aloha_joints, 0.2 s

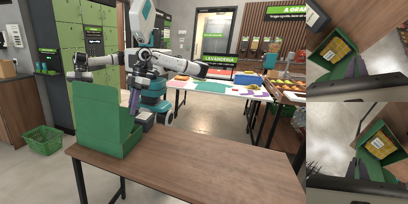R joints 85 35 -74 93 75 -74 18, 601 -91 222, 43 30 -85, -62 78 -4, 12. L joints 93 46 -77 90 85 -91 19, 566 235 237, 26 -8 -96, 43 90 4, 12. Torso joints 407. Base. Camera 1123 663 558, -81 -46 -36, -50 87 2
[1.622, 0.796, -1.347, 1.577, 1.482, -1.580, 0.327, 0.09, 1.482, 0.607, -1.287, 1.622, 1.302, -1.296, 0.321, 0.10, 0.407, 0.000, 0.000, 0.000]

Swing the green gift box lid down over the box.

[1.625, 0.786, -1.347, 1.570, 1.481, -1.591, 0.382, 0.11, 1.485, 0.597, -1.292, 1.638, 1.266, -1.307, 0.411, 0.12, 0.407, 0.000, 0.000, 0.001]
